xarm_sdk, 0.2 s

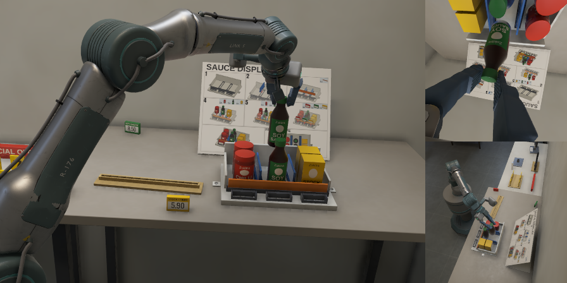R 268 -733 245, 48 -50 -72, 73 68 1, 27. Base. Camera -615 10 581, 78 -49 -38, -51 -86 5
arm.set_servo_cartesian([267.8, -733.3, 244.6, 179.2, 43.7, 132.2])
arm.set_gripper_position(253)
base.move(0.0, 0.0, 0.0)

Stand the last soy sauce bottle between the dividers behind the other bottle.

arm.set_servo_cartesian([267.7, -733.6, 224.0, 179.2, 43.7, 132.3])
arm.set_gripper_position(161)
base.move(0.2, -0.2, 0.0)
